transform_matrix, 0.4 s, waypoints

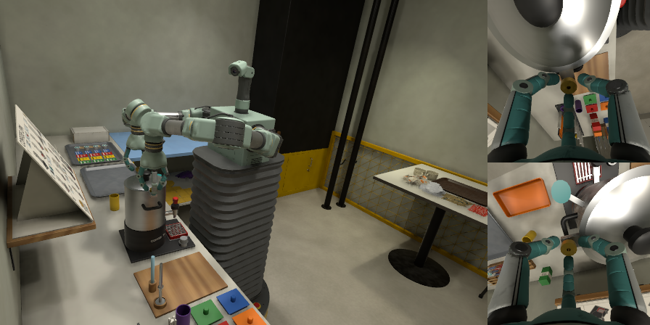R 465 -94 1064, 0 0 -100, 78 62 0, 34, tips 0 -25 146, 22 13 146, -22 12 146. L 491 105 1062, 0 0 -100, -99 -17 0, 34, tips 0 25 146, 22 -13 147, -22 -13 146. Base. Camera 909 1035 1573, -63 -69 -35, -77 63 12
right matrix: -0.623 0.782 -0.001 0.465 0.782 0.623 0.004 -0.094 0.004 0.002 -1.000 1.064; gripper: 0.034; thumb: 0.000 -0.025 0.146; index: 0.022 0.013 0.146; middle: -0.022 0.012 0.146
left matrix: 0.170 -0.985 -0.002 0.491 -0.985 -0.170 0.004 0.105 -0.005 0.001 -1.000 1.062; gripper: 0.034; thumb: 0.000 0.025 0.146; index: 0.022 -0.013 0.147; middle: -0.022 -0.013 0.146
base: 0.000 0.000 0.000

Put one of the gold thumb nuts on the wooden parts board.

right matrix: -0.523 0.852 -0.002 0.465 0.852 0.523 0.004 -0.093 0.005 0.001 -1.000 1.063; thumb: 0.000 -0.024 0.146; index: 0.021 0.013 0.146; middle: -0.021 0.013 0.146
left matrix: 0.048 -0.999 -0.001 0.491 -0.999 -0.048 0.003 0.105 -0.003 0.001 -1.000 1.062; thumb: 0.000 0.025 0.147; index: 0.021 -0.013 0.147
